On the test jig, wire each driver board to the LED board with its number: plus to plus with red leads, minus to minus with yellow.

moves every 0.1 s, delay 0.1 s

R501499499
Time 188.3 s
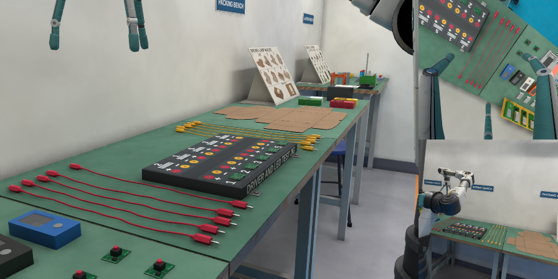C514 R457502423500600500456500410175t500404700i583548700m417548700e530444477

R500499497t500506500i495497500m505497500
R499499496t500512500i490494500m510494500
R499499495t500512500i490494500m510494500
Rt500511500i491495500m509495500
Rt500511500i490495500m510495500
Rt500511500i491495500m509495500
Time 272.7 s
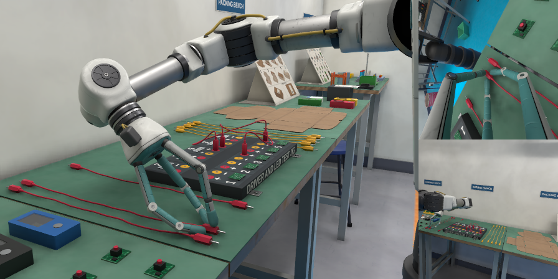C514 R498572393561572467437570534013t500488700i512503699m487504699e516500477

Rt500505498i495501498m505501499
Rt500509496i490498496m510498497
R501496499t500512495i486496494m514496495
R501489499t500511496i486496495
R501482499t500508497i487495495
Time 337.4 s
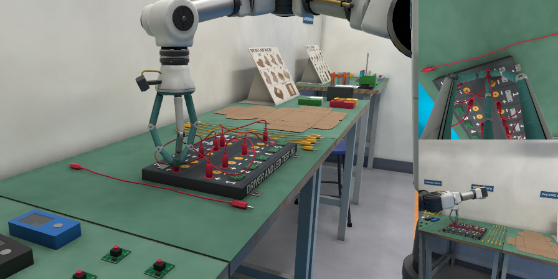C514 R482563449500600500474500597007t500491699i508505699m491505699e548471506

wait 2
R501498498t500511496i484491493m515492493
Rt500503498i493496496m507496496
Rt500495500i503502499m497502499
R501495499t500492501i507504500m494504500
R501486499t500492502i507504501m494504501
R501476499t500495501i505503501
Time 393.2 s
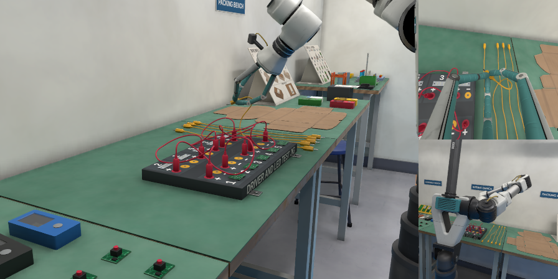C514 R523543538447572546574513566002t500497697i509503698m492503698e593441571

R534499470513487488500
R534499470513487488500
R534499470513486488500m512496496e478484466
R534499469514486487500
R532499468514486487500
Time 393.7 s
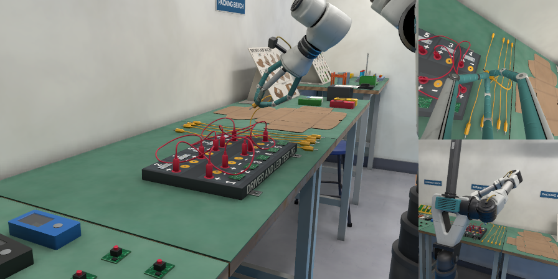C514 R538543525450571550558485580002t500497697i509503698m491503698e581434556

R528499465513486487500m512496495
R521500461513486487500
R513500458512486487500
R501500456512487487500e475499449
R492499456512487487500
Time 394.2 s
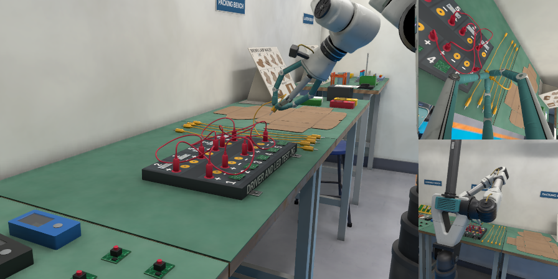C514 R546543508453571553534459585002t500497697i509503698m491503698e567431533

R484499458513486487500
R479499460512486487500
R476500462512486487500
R474499462511486486500
R474499462512486486500
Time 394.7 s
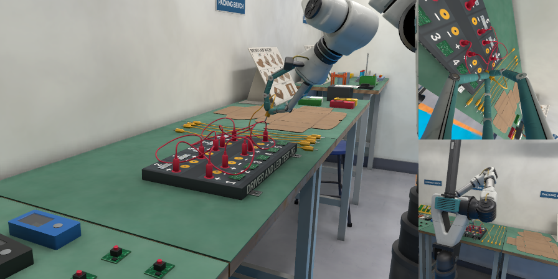C514 R537543491457570557505439579002t500497697i509503698m491503698e560434516

R474499462512486486500
R475502462512486486500
R475505463511486486500
R476513465511486487500
R479521469510487487500e488522466
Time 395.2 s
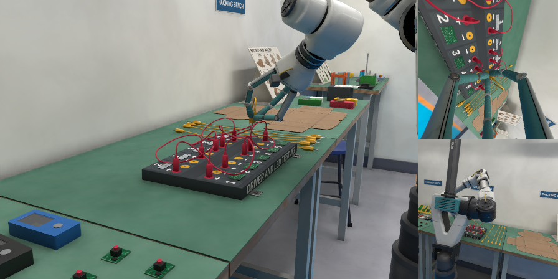C514 R525545475460569561475428564002t500497697i509503698m491503698e554441501

R486528477508490490500e486527474
R492530486505493494500e484533487
R497527494e485531499
R499520498500498499500
R501511500
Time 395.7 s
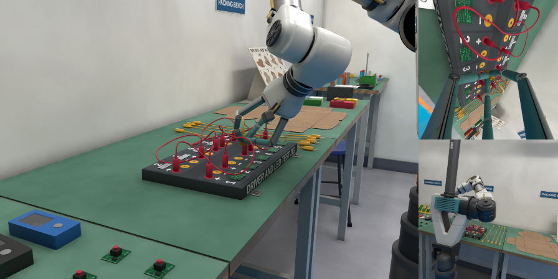C514 R521557469461568562461427556002t500497697i509503698m491503698e548453494

Ri489496496
hold
hold
hold
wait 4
R498500503501500501500
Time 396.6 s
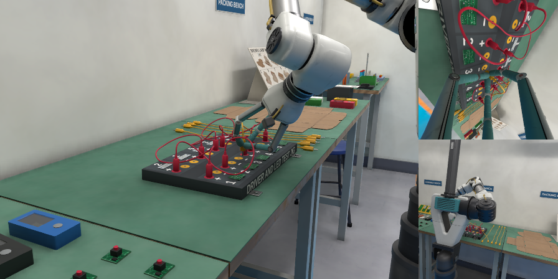C514 R521558469461568562461427556002t500497697i509503698m492503698e547454494

R496501506
R495502508502500501500
R496502506502500501500
R498503504
R500503501
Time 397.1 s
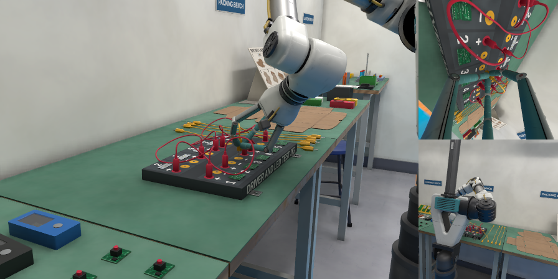C514 R519559472460566563462425554002t500497697i509503698m492503698e547454494

R501504500
R501504499
R501505499e496509504
R501505499
hold
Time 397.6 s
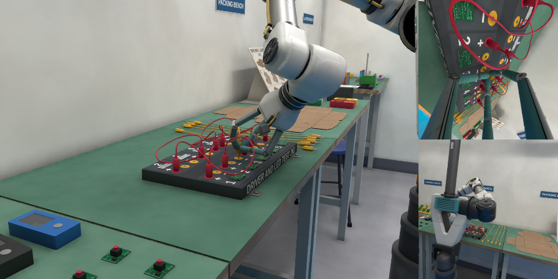C514 R519562472460566563462425554002t500497696i509503698m492503698e546457494

hold
Rt500503499
R500500500
hold
Rt500504499i487494495m513494495
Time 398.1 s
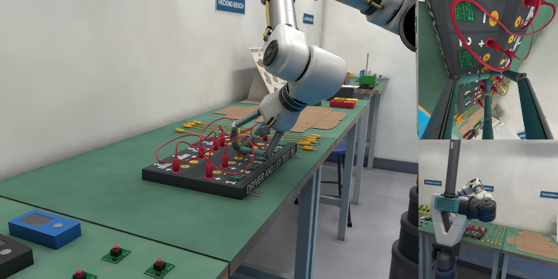C514 R519562472460566564462425554002t500497696i509504698m492503698e546457494

R501502499t500505498i486494494m515493494
R501504499i485493494e497507504
R501505499e497508503
R500504500t500505498e497508503
R501503500
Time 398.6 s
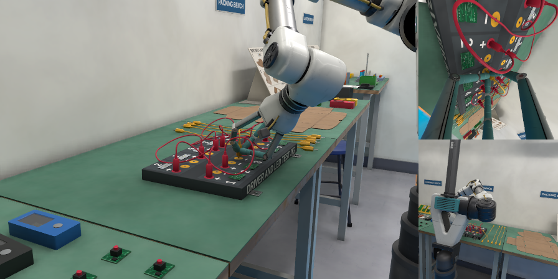C514 R519563471460566564462425554001t500498696i509504698m491503698e545460495

hold
hold
hold
R500500500t500503499i489494495m512494495
R500498500t500501500i496498499m504498499
R499497501t500499500i501500500m499500500
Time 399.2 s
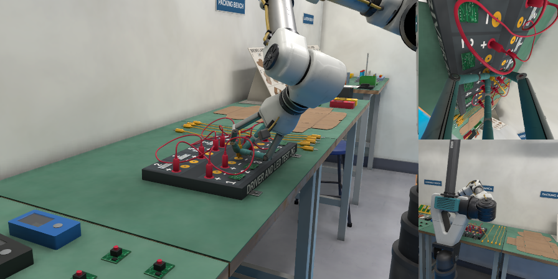C514 R519563471460566564462425554001t500498696i509504698m491503698e545460495

R499497501499500500500t500499500i501501500m499501500
R499496502495500497500t500498500i502501500m498501500
R499495503490500494500t500497500i502502500m498502500
R498495504486500491500t500496500i503502500m497503500
R498495505484500490500i501501500m497503500
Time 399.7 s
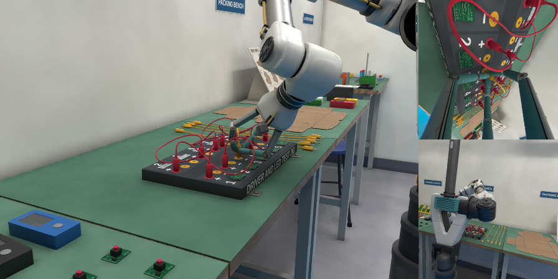C514 R518562472464574556458433561009t500494696i512506698m488505699e546458505

R497495505483500489500t500499500m498501500
R497495505483500489500m499500500
R497496505483500489500m501499500
R497496505483500489500
R496496506483500489500
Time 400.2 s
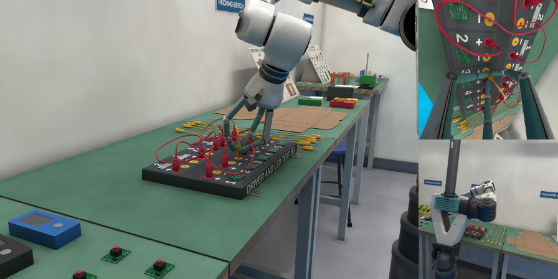C514 R518562473476590537449456574011t500493696i513506698m487506699e549460528

R496496506482500489500
R496497506483500489500
R496497505483500489500t500494503i499501501m501501501
R497498504484500489500t500494503i497500501m503500501
R497498504486500491500t500495502i497499501m504500501
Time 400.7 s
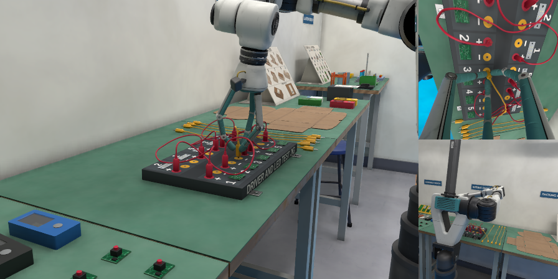C514 R517561474494600508444490582014t500487699i512507699m487505699e555469548

R498499502491500494500i496498500m505499500
Ri496497500m505499500
Ri499500500m505499500
Rt500508497i491495496m510496496
R501500498500500500500t500523491i473485486m527486486
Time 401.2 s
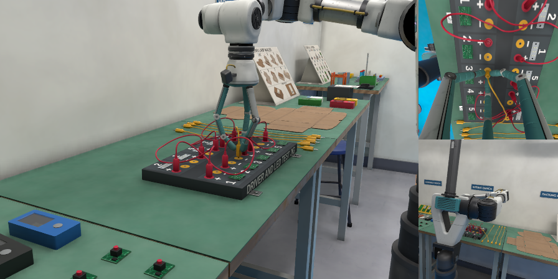C514 R517561474500600500444500583011t500485700i510505700m491504700e557473552

R501500498t500534484i458476474m542478474
R501501498t500536483i455474471m545476471
R502503498
R502505498
R502508498t500533484
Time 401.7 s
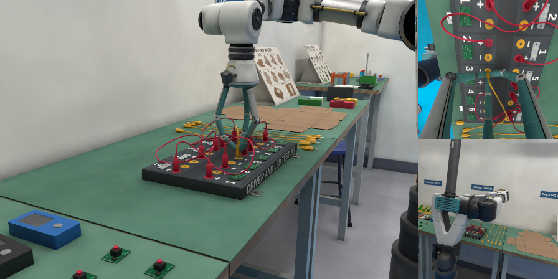C514 R517561474500600500444500583005t500491697i508505699m493504699e557473552

R502511498
R502513498
R502513498
R503513499
hold
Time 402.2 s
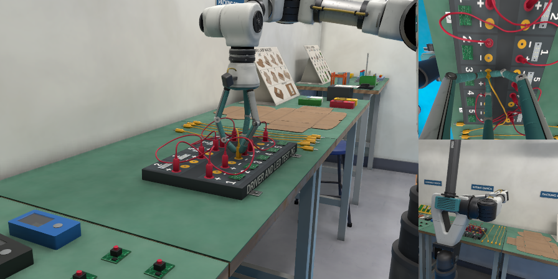C514 R517563474499600501444499583005t500491697i508505699m493504699e556474551

hold
R502507500t500530486i458475474m540476474
R501502500t500526489i463478479m536479479
R500499499t500523491i466480482m532481482
R500496499t500521492i469482484m530483484
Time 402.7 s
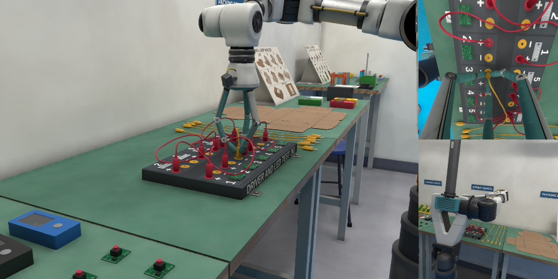C514 R517563474500600501444499583006t500490697i508505699m493504699e556474552

Rt500520492i471483485m528484485
R501496499t500519493i472484486m527485486
Ri473484487m526486487
Rt500518493i474485487m525486487
hold
Ri475485488m524487488
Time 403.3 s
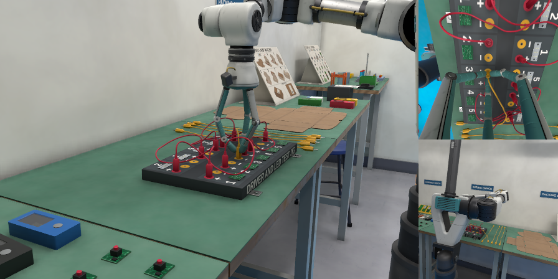C514 R517562474500600500444500583007t500489698i508505699m493503699e557474552

Rt500517494
R501496498i475486488
R501495498
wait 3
R501497498t500516494i477487489m522488489
Rt500508497i487492494m512493494
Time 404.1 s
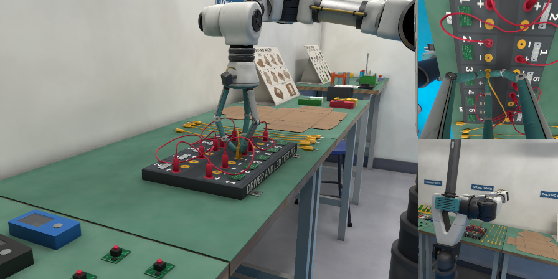C514 R517562474500600500444500583007t500489698i508505699m493504699e557474552

Rt500498500i500500498m499501498
R501494499t500493501i507504500m492505500
R501486499t500493501i508504500m492505500
R501477500t500495501m492505501
R503466504500497497500i502501501m498502501
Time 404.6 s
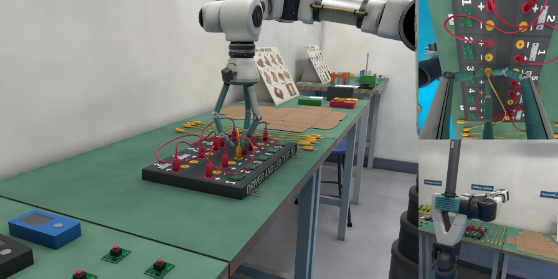C514 R517558474500600500444500583024t500482699i516509699m484509699e557472552

R507457510499493494500
R515459520498489490500m501499500
R523467529498486488500t500501500e517494522
R528479537497485486500
R530487540497484486500
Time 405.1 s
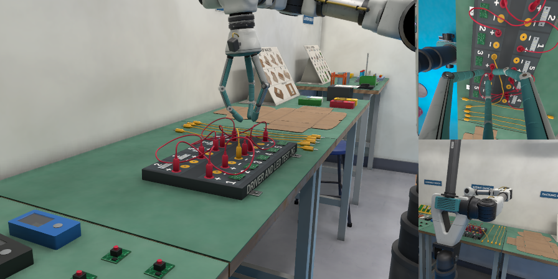C514 R526542484514599498432511572024t500482699i516509700m484509699e564468560

R532493541496484485500
R532496541495484485500
R532497541494485486500e524515528
R532497541494485486500e525512526
R533496541493485486500e526503523
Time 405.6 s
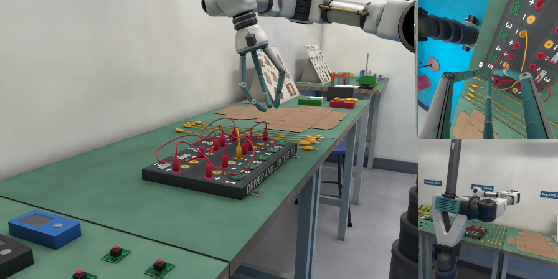C514 R541540503535593495421533552024t500482699i516509700m484509699e575474573

R533497541493485486500e527497521
R532499541492485486500e527494519
R532503540491486486500e527491517
R530514536490486486500e521499514
R527526532490487486500e514514512
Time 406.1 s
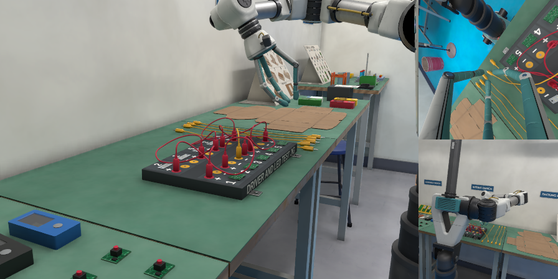C514 R558541521556583493421555528024t500482699i516509700m484509699e587471581

R521539522490488487500e504528508
R515546514491489488500e496534503
R509547505493492492500e492531499
R506542500
R504532498
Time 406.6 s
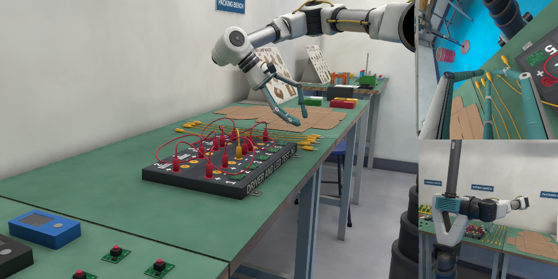C514 R565561527569572492429570508024t500482699i516509700m484509699e586484583

R503522498
R501511499
R501504499
hold
hold
hold
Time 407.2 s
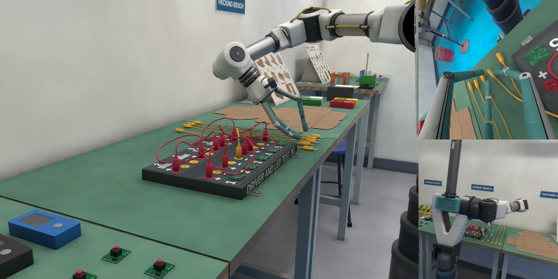C514 R566565527569572492428569508024t500482699i516509700m484509699e586487583

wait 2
R500500498
R500501498
hold
R500500499
hold
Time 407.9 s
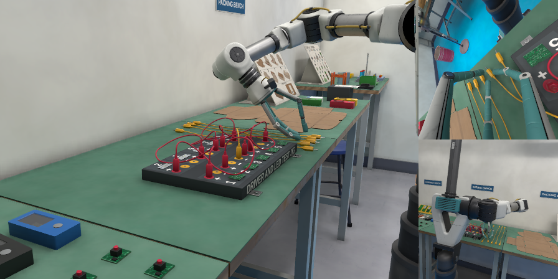C514 R565566527569572492428569508024t500482699i516509700m484509699e585487582

hold
R505504500500505500500
R510509501500509500500
R511513501500510500500
R508514500
R503511499500503500500
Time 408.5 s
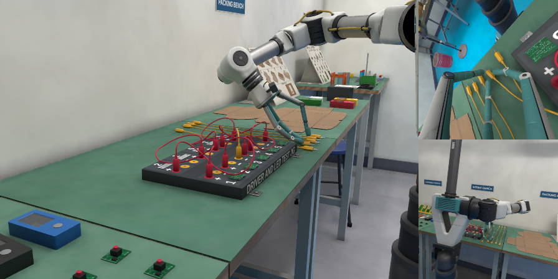C514 R569571528568572485430569515024t500482699i516509700m484509699e590490585

R501508499t500502500i497498499m502499500
R500505499t500504500i495498500m504498500
R501504499t500504500i495499500
Rt500504501i496500501m504501501
R501502499t500504500i500503501m504501501
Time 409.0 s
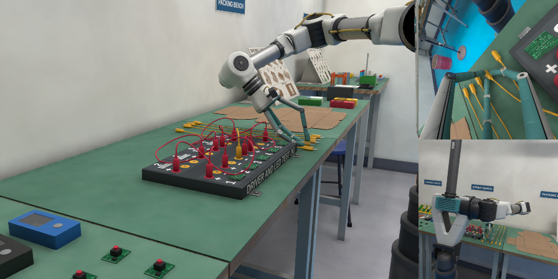C514 R568572528568572484430569516013t500487700i512503699m487503699e590491585

Rt500505500m500504501
R502501499t500504498i494500498m505501498
R502496498t500507497i488497497m510498497e500496500
R501489499t500506497i490497497m510498497
R501482499i490497497
R501478499t500502499
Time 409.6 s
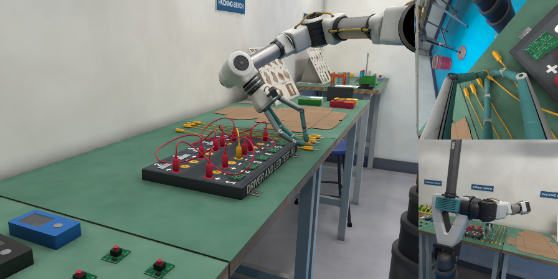C514 R569569528567572485430569516005t500494697i509502698m490503698e590489585

R500480498t500503499i490497496m510497496
R500484498t500504499i489497496m511496496
R500491499500500499500i489496496m512496496
Rt500504499i488496496
hold
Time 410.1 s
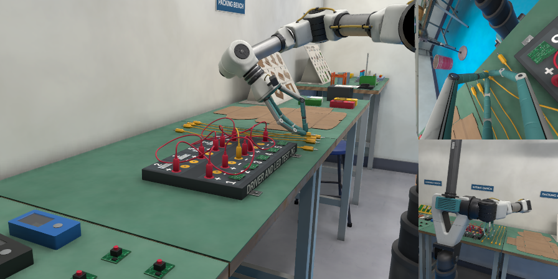C514 R569564528568572484430570516003t500496697i508502698m491502698e591487586

hold
R500487495500500504500i488496495
R499474492500499509500
R497462487500499515500e518473507
R496458482499498519500
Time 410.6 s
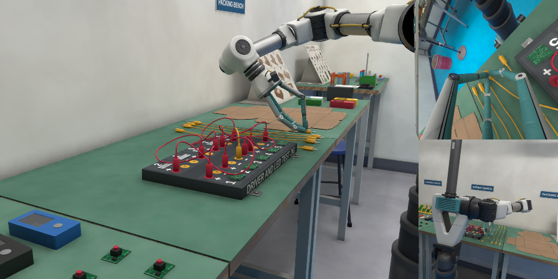C514 R568559526563576485425565515002t500496697i508502698m491502698e594482587

R493460476499498521500
R490465471499498522500
R488474466500498521500
R486481462500498521500e500483497
R485488458500498521500e495485495
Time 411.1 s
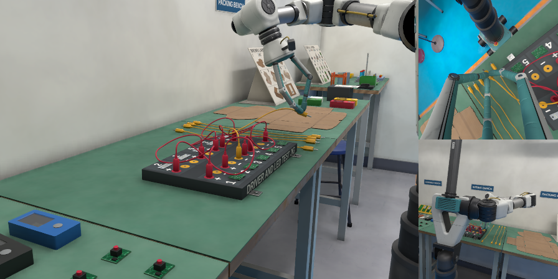C514 R562545515536592486408537512002t500496697i508502698m491502698e598472587

R484493458500498522500e492484492
R484496457500497522500
R484498457500497522500
R484499458500497522500
R482499460500497522500e484485486
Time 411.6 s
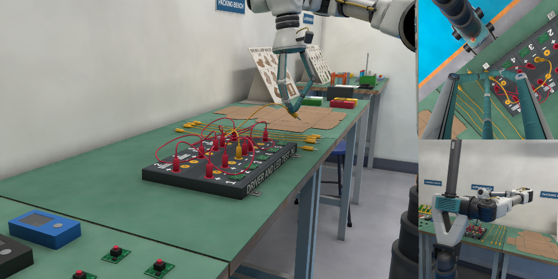C514 R552543497503599488400504508002t500496697i508502698m491502698e591464581

R477499467501497522500
R471499476501498522500
R468500493502498522500
R467500510502498522500
R471501524502497522500
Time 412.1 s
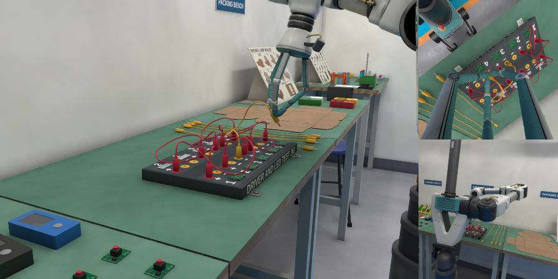C514 R537543487470595491405471504002t500496697i508502698m491502698e586459577

R474502532502497522500e536511525
R476504534503498522500
R477508534503498522500
R479515531504498522500
R483524527504499520500t500503499
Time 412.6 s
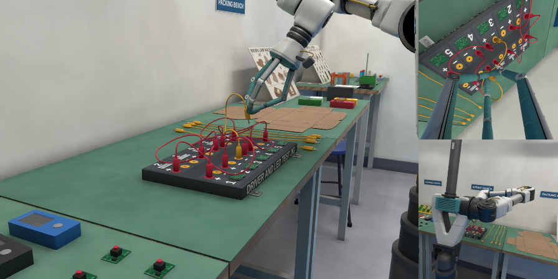C514 R523544502440580492420440499002t500496697i508502698m491502698e601467587

R488529517503499515500
R493530508502500510500
R498525502
R500518499
R501509499t500505498i487495495m513495495
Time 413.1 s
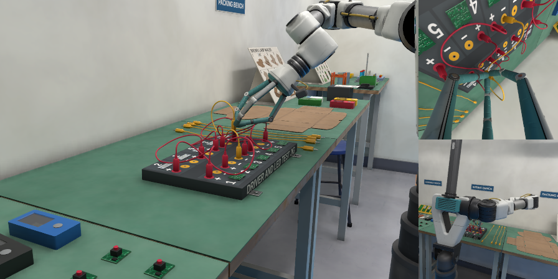C514 R518556508427568494432427496002t500496697i508502698m491502698e603479590

hold
hold
hold
R499499493
R498500489
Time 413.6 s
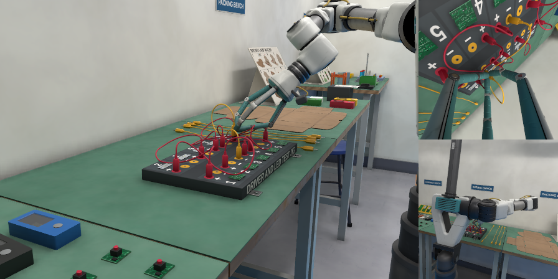C514 R519558508427568494432427496002t500496697i508502698m491502698e602479590

R496503491
R495505497
R495504502
R495501504500499501500e508499502
R495499503
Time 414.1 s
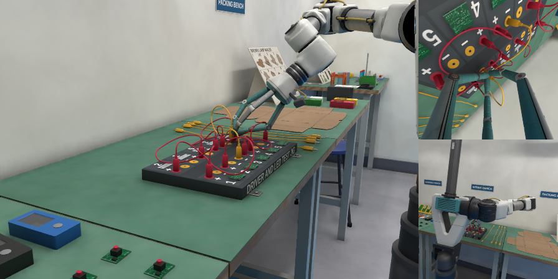C514 R517560507427568494432427496002t500496697i508502698m491502698e599480589

R496499503
hold
hold
R500501498
R500503498
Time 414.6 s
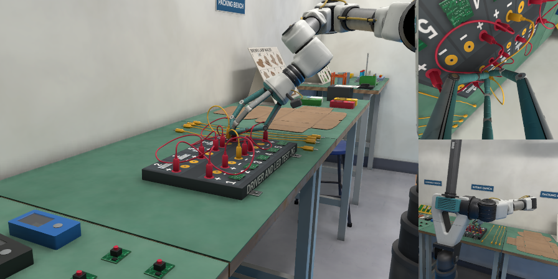C514 R515560508427568494433426495002t500496697i508502698m491502698e600480590

R500505498
R501505499
hold
Rt500504499
hold
